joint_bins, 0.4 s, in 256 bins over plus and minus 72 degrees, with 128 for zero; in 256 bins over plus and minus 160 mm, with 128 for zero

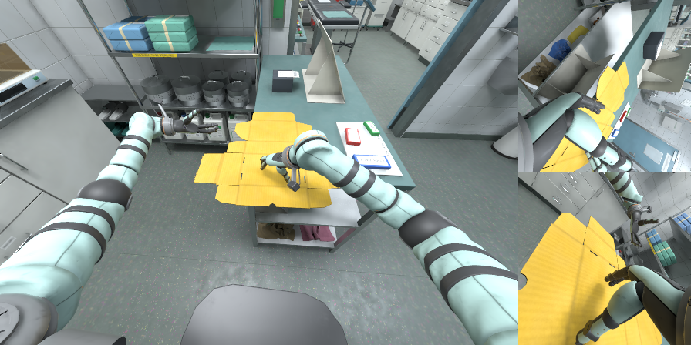R joints 57 28 -44 103 71 -88 29, 507 4 892, 15 -8 -99, 50 87 1, 81, tips 13 -11 103, 18 89 104, 3 90 105. L joints 56 38 -3 40 142 -100 106, 651 256 987, 9 -91 41, -38 35 86, 81, tips 13 10 103, 18 -89 104, 3 -90 105. Torso joints 226. Base. Camera 151 11 1343, 62 8 -78, 11 -99 -1

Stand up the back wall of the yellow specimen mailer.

128 127 127 127 127 129 128 255 128 128 128 128 128 128 128 128 128 128 127 129 123 135 127 138 255 128 128 128 128 128 128 128 128 128 128 128 128 128
